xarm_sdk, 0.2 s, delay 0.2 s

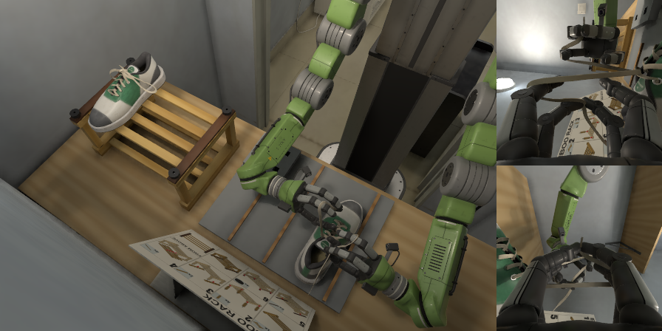R 508 19 191, 2 98 20, -1 -20 98, 0, tips 18 -3 144, 18 8 144, -18 31 146, -18 -37 146. L 577 53 190, -2 -98 20, 0 -20 -98, 52, tips 19 37 146, 18 -31 146, -18 1 139, -18 11 144. Base. Camera 880 50 1024, -39 -30 -87, -55 84 -4
right.set_servo_cartesian([507.7, 19.0, 191.3, 78.2, 0.3, 178.7])
right.set_gripper_position(0)
right.move_thumb(18.5, -2.7, 143.6)
right.move_index(18.4, 8.1, 143.6)
right.move_middle(-18.4, 31.2, 146.4)
right.move_ring(-18.4, -37.3, 146.4)
left.set_servo_cartesian([577.0, 52.6, 190.1, -78.3, 0.2, 178.9])
left.set_gripper_position(350)
left.move_thumb(18.6, 37.3, 146.4)
left.move_index(18.4, -30.5, 146.4)
left.move_middle(-18.4, 0.5, 138.8)
left.move_ring(-18.4, 10.8, 144.5)
base.move(0.0, 0.0, 0.0)

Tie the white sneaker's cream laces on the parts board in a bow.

right.set_servo_cartesian([528.5, 18.1, 187.9, 78.2, -2.0, 179.4])
right.move_thumb(18.4, 4.7, 139.9)
right.move_index(18.4, -4.4, 137.9)
right.move_middle(-18.4, 31.4, 146.4)
right.move_ring(-18.4, -37.6, 146.5)
left.set_servo_cartesian([555.1, 53.6, 186.9, -78.6, 2.2, 179.2])
left.set_gripper_position(353)
left.move_thumb(18.6, 37.3, 146.3)
left.move_index(18.4, -30.8, 147.0)
left.move_middle(-18.4, 3.3, 137.4)
left.move_ring(-18.4, 6.0, 142.6)
base.move(0.0, -0.1, 0.0)
